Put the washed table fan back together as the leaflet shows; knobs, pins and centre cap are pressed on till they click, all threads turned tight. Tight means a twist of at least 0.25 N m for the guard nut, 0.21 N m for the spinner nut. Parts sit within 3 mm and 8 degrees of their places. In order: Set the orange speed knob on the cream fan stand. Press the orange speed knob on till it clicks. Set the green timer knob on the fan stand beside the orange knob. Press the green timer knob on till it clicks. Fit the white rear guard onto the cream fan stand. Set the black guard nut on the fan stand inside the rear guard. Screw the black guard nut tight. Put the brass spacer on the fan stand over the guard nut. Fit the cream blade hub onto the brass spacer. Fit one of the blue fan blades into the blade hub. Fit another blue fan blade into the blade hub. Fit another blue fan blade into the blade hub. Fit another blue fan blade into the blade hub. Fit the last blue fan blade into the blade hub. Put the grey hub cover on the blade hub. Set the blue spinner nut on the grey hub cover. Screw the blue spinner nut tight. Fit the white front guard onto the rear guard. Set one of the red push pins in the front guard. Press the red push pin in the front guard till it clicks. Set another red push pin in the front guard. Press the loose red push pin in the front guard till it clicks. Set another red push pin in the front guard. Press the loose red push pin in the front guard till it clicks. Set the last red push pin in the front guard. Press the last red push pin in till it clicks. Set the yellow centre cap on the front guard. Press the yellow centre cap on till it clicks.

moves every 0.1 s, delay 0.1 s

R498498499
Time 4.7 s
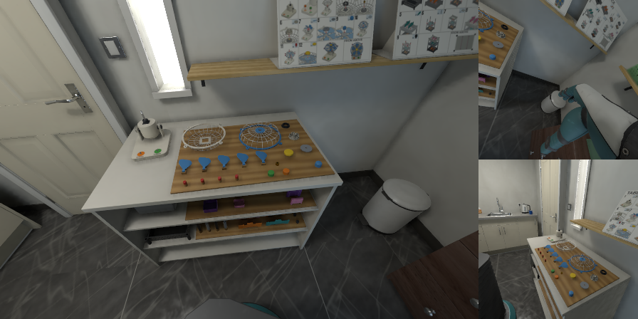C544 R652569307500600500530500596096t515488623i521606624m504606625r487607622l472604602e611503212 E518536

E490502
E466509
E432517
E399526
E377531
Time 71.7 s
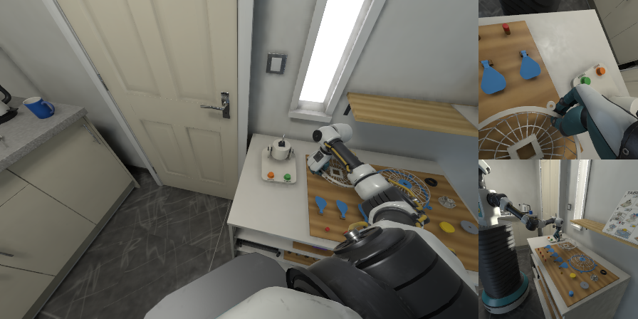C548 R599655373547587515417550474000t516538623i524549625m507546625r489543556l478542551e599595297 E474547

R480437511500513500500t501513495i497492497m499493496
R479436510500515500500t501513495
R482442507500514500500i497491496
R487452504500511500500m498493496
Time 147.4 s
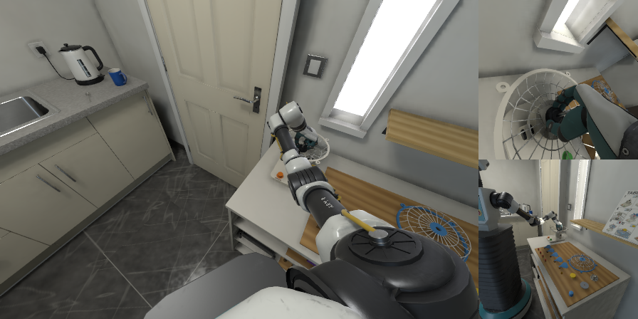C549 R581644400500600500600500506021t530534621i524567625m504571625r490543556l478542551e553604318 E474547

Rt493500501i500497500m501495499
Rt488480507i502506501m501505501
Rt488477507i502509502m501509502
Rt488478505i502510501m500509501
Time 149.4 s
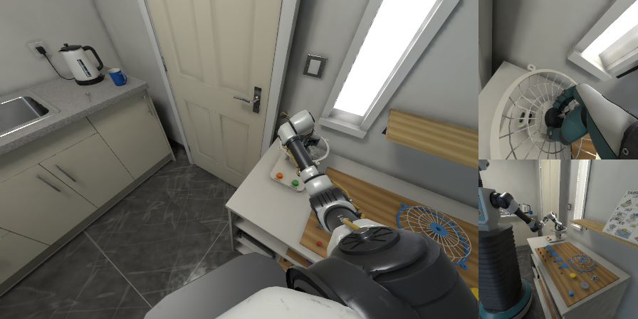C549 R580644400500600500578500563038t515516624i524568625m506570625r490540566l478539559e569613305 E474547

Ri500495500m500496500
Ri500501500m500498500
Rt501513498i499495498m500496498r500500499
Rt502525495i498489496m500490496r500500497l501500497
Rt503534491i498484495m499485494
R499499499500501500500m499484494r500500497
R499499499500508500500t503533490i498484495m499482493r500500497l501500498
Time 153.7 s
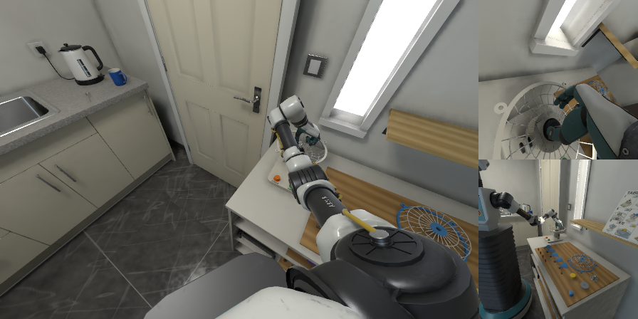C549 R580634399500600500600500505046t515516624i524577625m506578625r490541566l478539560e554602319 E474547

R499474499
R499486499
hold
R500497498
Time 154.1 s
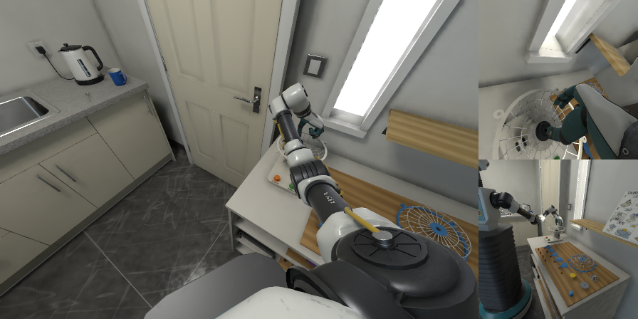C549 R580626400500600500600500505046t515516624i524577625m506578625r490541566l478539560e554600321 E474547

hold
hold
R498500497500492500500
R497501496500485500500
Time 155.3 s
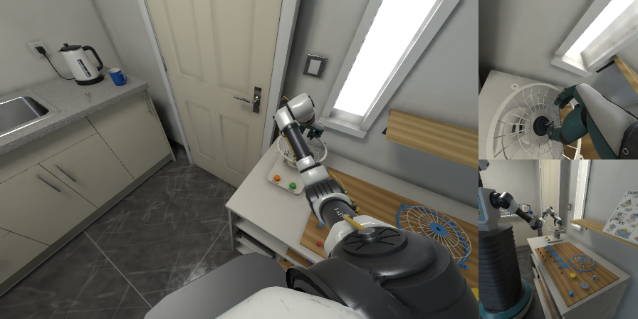C549 R578629396500600499584500555046t515516624i524577625m506578625r490541566l478539560e569610307 E474547

R496503495500479501500
R497502495501479500500
R497503495501480500500
R497504496500481500500
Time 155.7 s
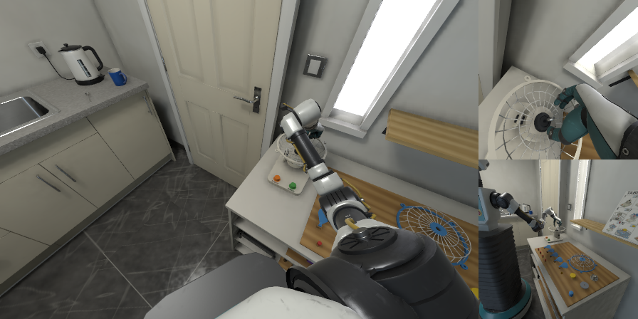C549 R577631395500600499568500573046t515516624i524577625m506578625r490541566l478539560e577611303 E474547

R497510497500487500500
R498517497
R498522498
R499522498
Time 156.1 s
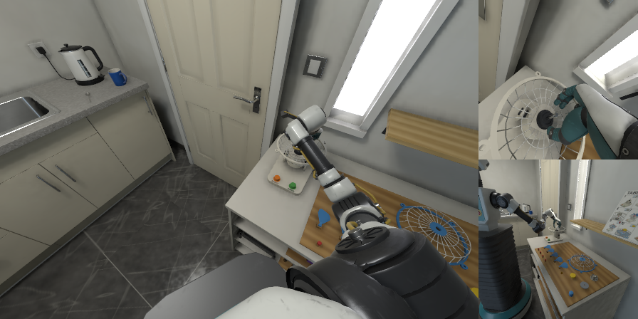C548 R576635394501600500554500584046t515516624i524577625m506578625r490541566l478539560e583610299 E474547

R499515499
hold
hold
hold
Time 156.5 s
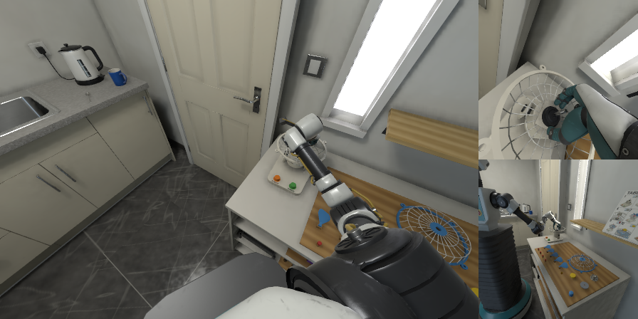C548 R576641394500600500554500584046t515516624i524577625m506578625r490541566l478539560e582613297 E474547

hold
hold
R500498500
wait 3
R499504500
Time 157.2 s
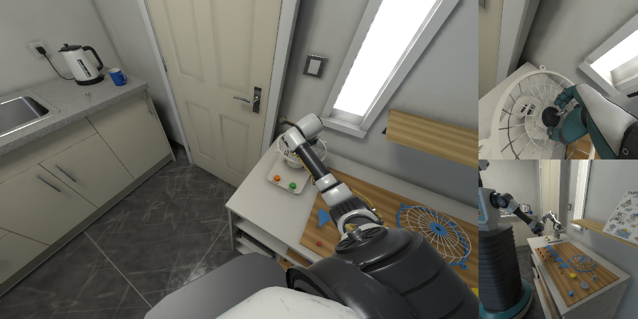C548 R576641394500600500554500584046t515516624i524577625m506578625r490541566l478539560e582613297 E474547

R500509500t500504500i500495500m500495500
R500509499
R500503499500500500500t500504500m500495500
Rt500504500i500496500m500495500
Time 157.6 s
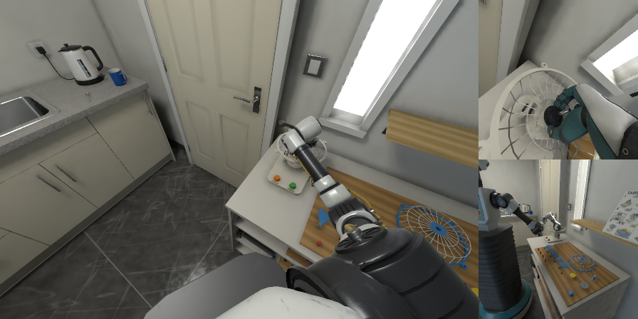C548 R576644394500600500554500584038t515520624i524573625m506573625r490541566l478539560e581613296 E474547

Rt500504500i500496500m500495500
Rt500499500i500495500m500500499
Rt501506499i499498500m500497499
Rt502519496i499492498m500491497r500500498l501500498
R499499498t503530491i498487496m499486495r500500497
Rl501500497
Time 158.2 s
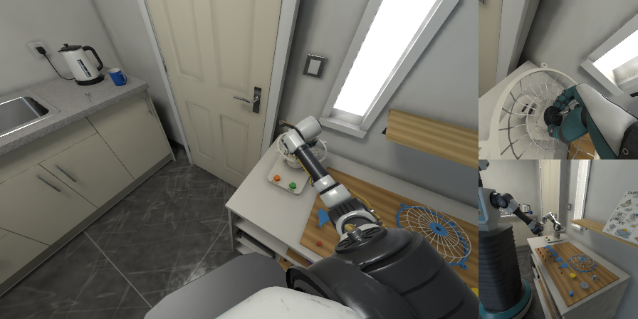C548 R576644395500600500554500584034t515522624i524571625m507571625r490541565l479539559e581613296 E474547

R499499499500501500500t501523494i499489497m499487496r500500497
R500499499500507500500t502525493i499487497m500485496r500500497l501500497
R500499499500514500500t502529491i499486497m500484495
R500499498499519500500t503532489i498485496m499483494r500500497l500500498
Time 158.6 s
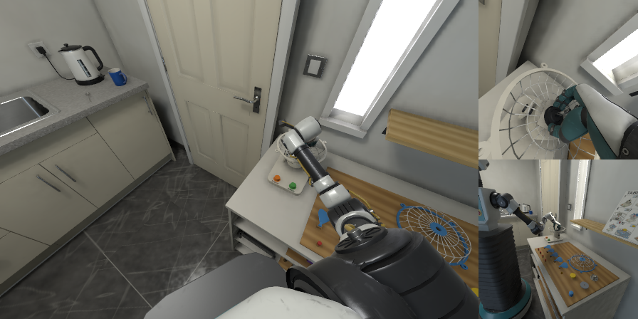C548 R576644395500600500556500583033t515522624i524570625m506571625r490540562l479539556e580614297 E474547

R500499498499521500500l500500498
R500499498499521500500t507532489m498482493r500501497l500500498
R501499497500521500500m499481493l500501498
R501499497500522501500t511531489m499480493r500501498
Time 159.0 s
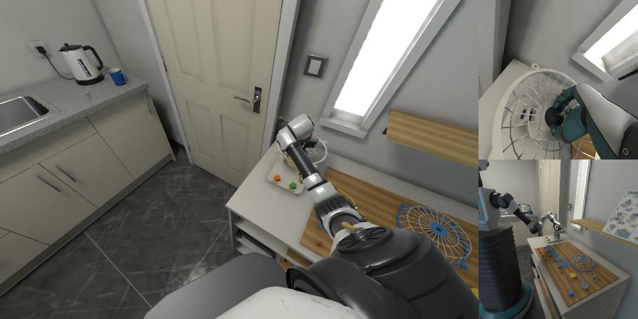C549 R576644395500600500574499567032t509523624i524568625m507573625r490540559l479539553e572616300 E474547

R501499497499521501500
R501499497499515500500t514531489r499501499l500501499
R501499496499508500500
Rt516531490i496486496m498479492l500501499
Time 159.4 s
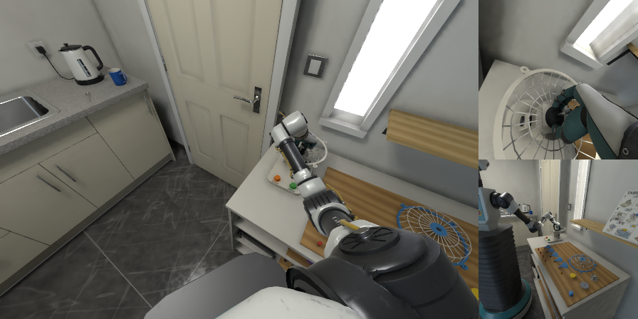C549 R576644395500600500588500548032t507524623i526568625m507573626r490542557l478541552e565615304 E474547

Rt517531490r500501499
hold
R499499500500504500500i497483495m500484493r500501499
R499499500500510500500
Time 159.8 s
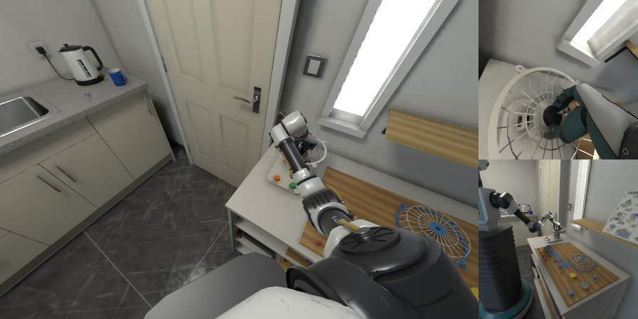C548 R576644394500600500589500547031t512523624i525570625m505569625r490543556l478541551e564615305 E474547

R499499500500515500500
R499499500500517500500
R499499500500514500500t515532489i496483495m500484494
R498499500500509500500
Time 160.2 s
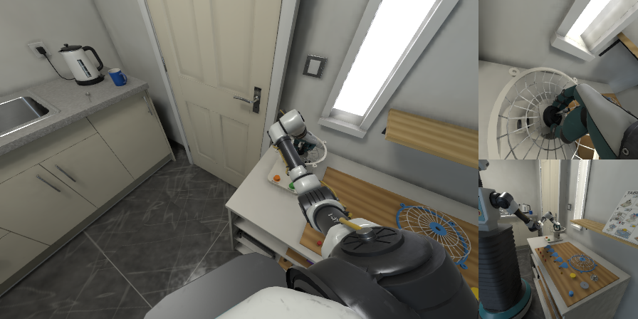C548 R577644394500600500595500531031t509524623i526569625m506570625r490543556l478542551e560614308 E474547

Rt519532489
hold
Rt520532488
Rt516525493i497487496m499487495
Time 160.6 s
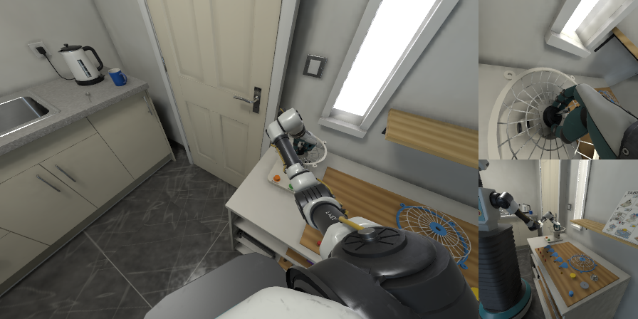C548 R576644394501600500596499528032t508524623i526570625m506570625r490543556l478542551e559613309 E474547

R499499500t506508499i499495499m500496499
Rt500499500i500501500m500501500
Rt500497500i500503500m500503500
Rt501495500i500505500m500506500
R499498500t505492500i499508500m500509500r500498504l500499504
Rt506494501i498508500r500499504l500499503
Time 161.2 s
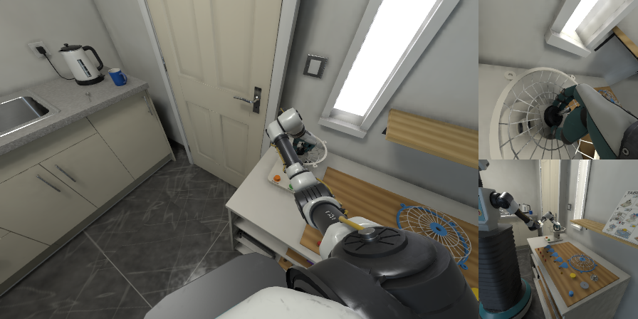C549 R576644394500600500596500526042t509518623i526575625m506576625r490542557l478541551e559613309 E474547

Rt505497501i498502500m500502500r500498507l501498506
Rt503500501l500500503
Rt502501500m500498500r500500504l500500503
R500496498r500500502l500500502
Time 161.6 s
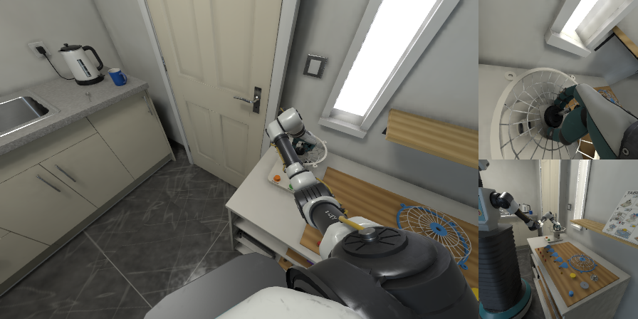C549 R576644394500600500596500526048t514515624i524578625m506578625r490541563l478540557e559613309 E474547

R500487498t501501500r500500502
R500476498
R499465499r500500501l501500501
R499460499r500500501
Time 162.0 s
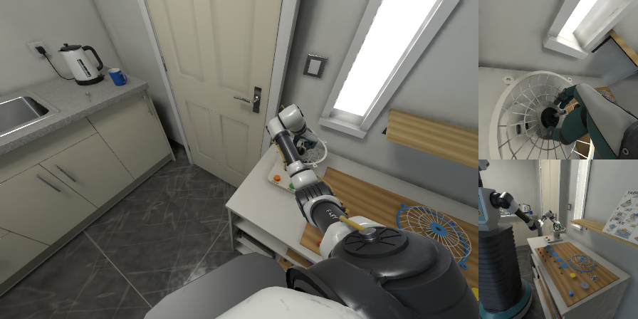C549 R576638394500600500597500526046t515516624i524578625m506577625r490541565l478540558e559612310 E474547

R499462499
R500468498l500499501
R500481498
hold
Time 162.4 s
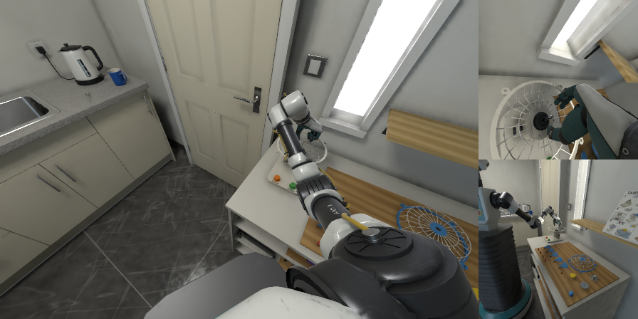C549 R576627394500600500597500526046t515516624i524578625m506577625r490540566l479539559e560609313 E474547

hold
hold
R499498499t500505500i500495500m500495500
hold
Rt500505500i500495500m500495500
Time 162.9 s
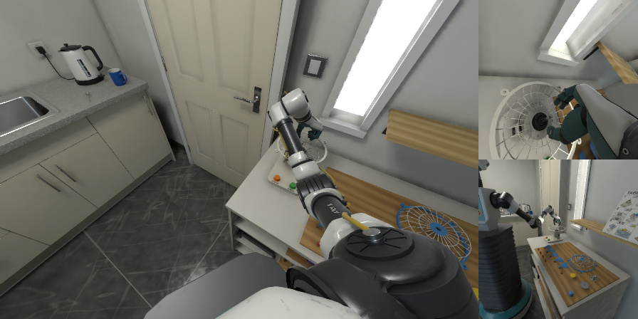C549 R576626394500600500596500526039t515520624i524574625m506574625r490540566l478539560e560608313 E474547

Rt500504500i500495500m500495500
Rt500504500i500495500
Ri500498500m500498500
Rt501514497i499494499m500494498r500500498l501501498
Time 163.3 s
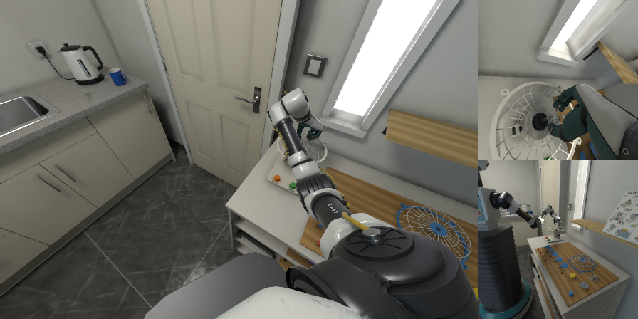C549 R576626394500600500596500526031t515524624i524569625m506569625r490540566l478539560e560608313 E474547

Rt500505499i500497499m500497499r500500499l501500500
Rt500499500i500501500m501500500r500500501
Ri501503500r500500501l500500501
Ri500502501m500502501
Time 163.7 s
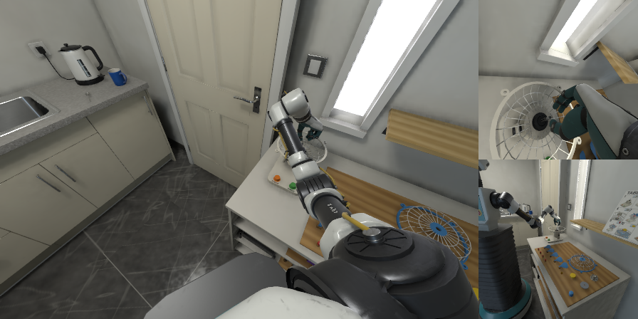C549 R576626394500600500596500526025t515527624i524568625m507567625r490540566l479539560e560608313 E474547

hold
hold
B499501497
B495503487
B489506472
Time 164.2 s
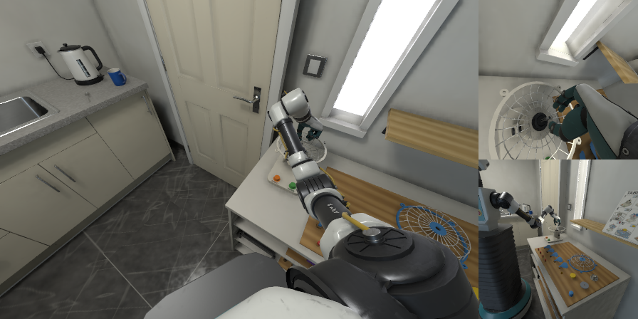C549 R576626394500600499596500526027t515526624i523568626m506568625r490540566l479539560e560608312 E474547

Rt500499500 B484509456
B480512444
B476514434
B473516428
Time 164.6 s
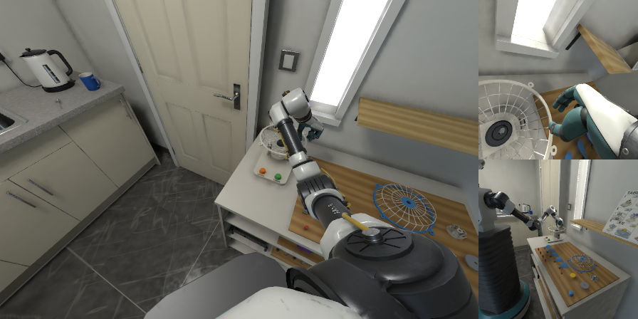C549 R576626394500600500597500526028t515525624i523568626m506568625r490540566l479539560e560608312 E474547

B472517423
B473517422
B474516426
B476515432
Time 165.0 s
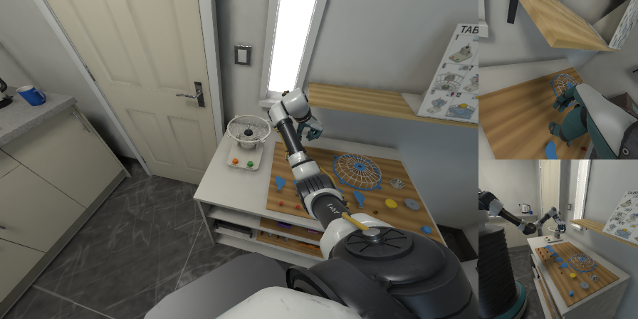C548 R576626394500600500596500526028t515525624i523568626m506568625r490540566l479539560e559608314 E474547

B479513442
R499499500500500500500 B483510454
B489507469
B494503484
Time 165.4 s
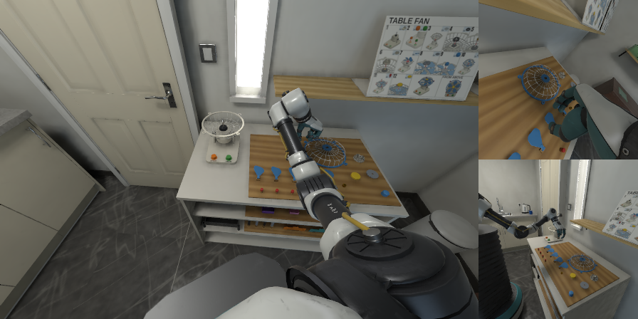C548 R576626395500600500596500526028t515525624i523568626m506568625r490540566l479539560e559608315 E474547

hold
hold
hold
hold
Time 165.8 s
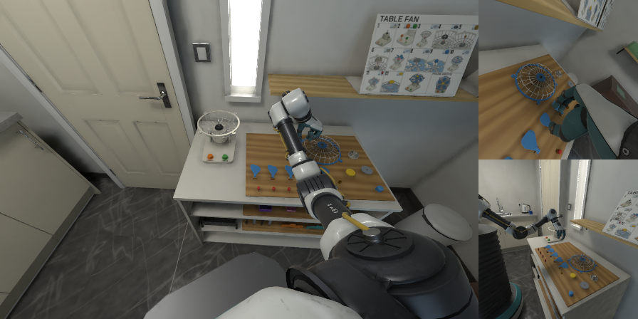C549 R576626394500600499596500526028t515525624i523568626m506568625r490540566l479539560e560608313 E474547

R499496497
hold
hold
hold
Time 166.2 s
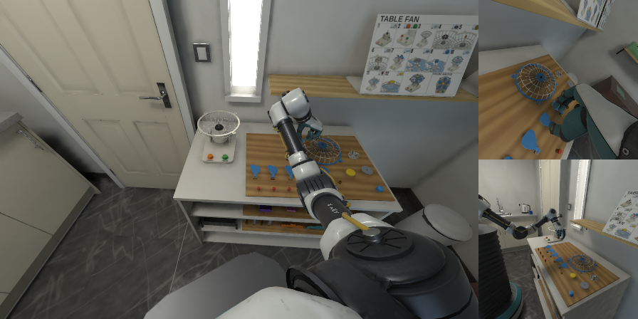C548 R576626394500600500596500526028t515525624i523568626m506568625r490540566l479539560e560608313 E474547

hold
hold
hold
R512506492500504500500
R525515486500508500500
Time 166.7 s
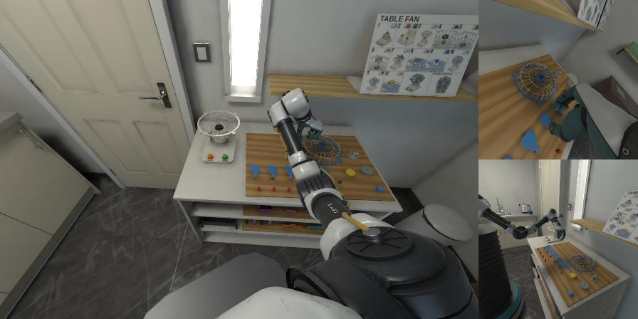C549 R576626394500600500597500526028t515525624i523568626m506568625r490540566l479539560e560608313 E474547

R540526479500513500500
R546530476500515500500
R550532474500517500500
R550532473500517500500
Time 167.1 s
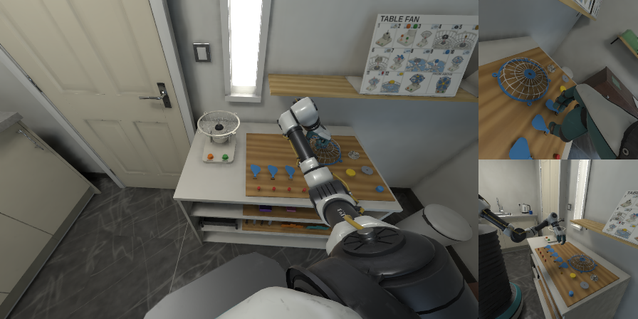C549 R591636387500600499599500510028t515525624i523568626m506568625r490540566l479539560e574609306 E474547

R550532473500517500500
R550532473500517499500
R550532474501516499500
R549532474500516499500
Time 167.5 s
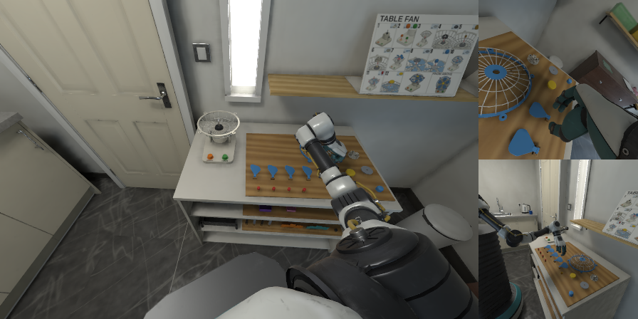C548 R610649378500600500599500488028t515525624i523568626m506568625r490540566l479539560e586607299 E474547

R544528477500514500500
R534522482500512500500
R520512488
R507504494500503500500
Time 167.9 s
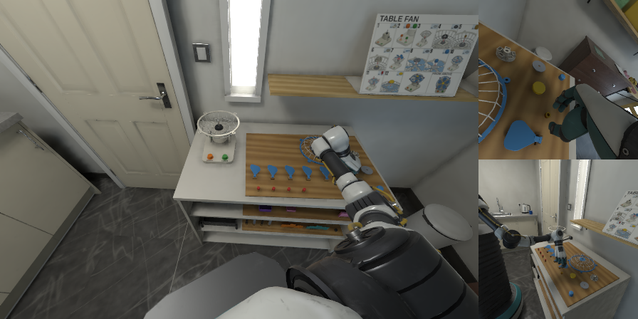C548 R624659371500600500596500472028t515525624i523568626m506568625r490540566l479539560e590606297 E474547

hold
hold
hold
R500508498
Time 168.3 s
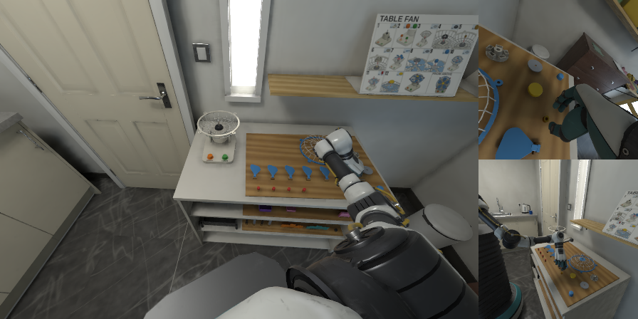C548 R626660370500600500595500470028t515525624i523568626m506568625r490540566l479539560e591605297 E474547

R500517497
R500524497
R499521498
R499519498
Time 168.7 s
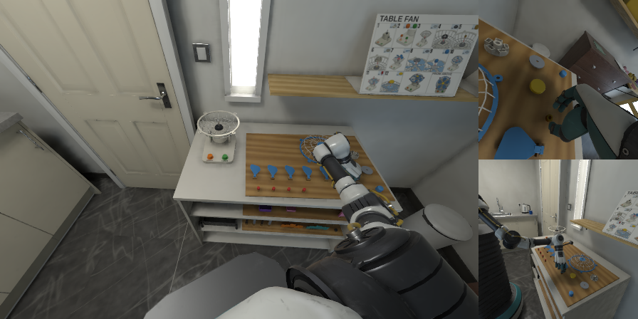C548 R627668370500600500595500470028t515525624i523568626m506568625r490540566l479539560e587608297 E474547

R499516498
R499510499
hold
hold
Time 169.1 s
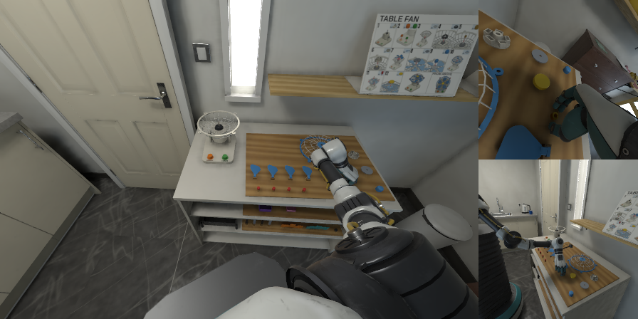C548 R627672370500600500595500470028t515525624i523568625m506568625r490540566l479539560e584609299 E474547

hold
R499499499
R499498499t500504500i501495500m500495500
hold
Ri500494500m500495500
Rt500503500i500494500m500495500
